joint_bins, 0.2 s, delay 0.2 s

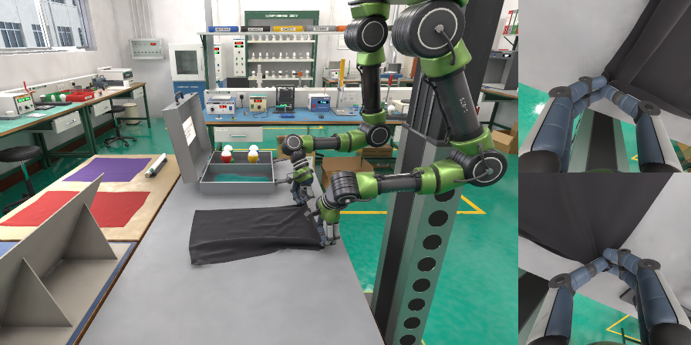R joints -9 -19 109 36 -110 65, 290 -127 32, 0 0 -100, 64 -77 0, 0, tips 0 -4 140, 12 7 144, -12 8 144. L joints -3 -37 120 39 -69 105, 247 149 33, 0 0 -100, 37 -93 0, 0, tips 0 3 140, 12 -6 144, -12 -8 145. Torso joints 715. Base. Camera 457 1003 634, 1 -92 -39, -100 0 -1

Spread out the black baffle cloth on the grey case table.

128 128 128 128 128 128 11 128 106 138 128 148 134 128 147 134 128 128 128 128 128 128 11 128 150 137 128 109 134 128 109 134 128 128 128 128
